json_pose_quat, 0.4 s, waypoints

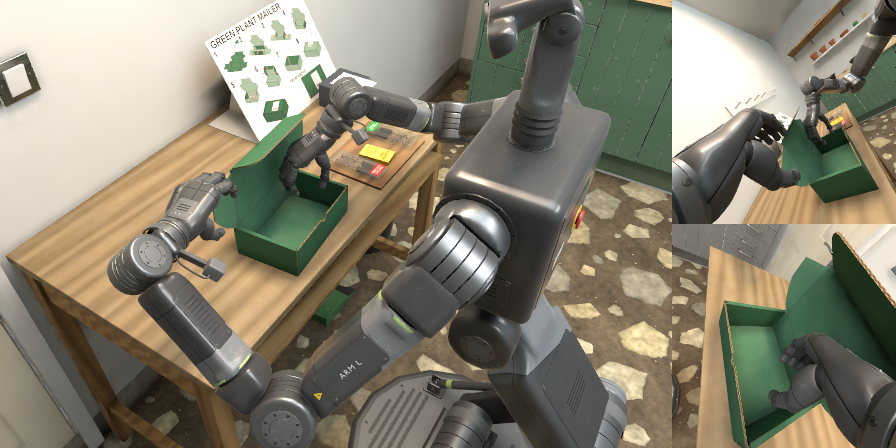R 450 -52 949, 0 0 -100, 60 80 0, 47, tips 15 16 125, 21 78 125, 4 78 125, -12 78 122, -28 81 109. L 430 228 1097, 16 -66 -74, -17 72 -67, 56, tips 15 -11 124, 21 -82 125, 4 -82 125, -13 -83 122, -28 -85 109. Base. Camera -131 748 1767, 39 -61 -69, -84 -53 0
{"right": {"position": [0.450, -0.052, 0.949], "rotation": [0.000, -0.314, -0.949, 0.000], "gripper": 0.047, "thumb": [0.015, 0.016, 0.125], "index": [0.021, 0.078, 0.125], "middle": [0.004, 0.078, 0.125], "ring": [-0.012, 0.078, 0.122], "little": [-0.028, 0.081, 0.109]}, "left": {"position": [0.430, 0.228, 1.097], "rotation": [0.043, -0.106, 0.926, -0.359], "gripper": 0.056, "thumb": [0.015, -0.011, 0.124], "index": [0.021, -0.082, 0.125], "middle": [0.004, -0.082, 0.125], "ring": [-0.013, -0.083, 0.122], "little": [-0.028, -0.085, 0.109]}, "base": [0.000, 0.000, 0.000]}

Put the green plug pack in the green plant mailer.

{"right": {"position": [0.451, -0.065, 0.951], "rotation": [0.000, -0.325, -0.946, 0.000], "gripper": 0.050, "thumb": [0.015, 0.013, 0.125], "index": [0.021, 0.081, 0.125], "middle": [0.004, 0.081, 0.125], "ring": [-0.012, 0.081, 0.122], "little": [-0.027, 0.082, 0.109]}, "left": {"position": [0.430, 0.229, 1.098], "rotation": [0.044, -0.106, 0.926, -0.358], "index": [0.021, -0.082, 0.126], "middle": [0.004, -0.083, 0.125]}}
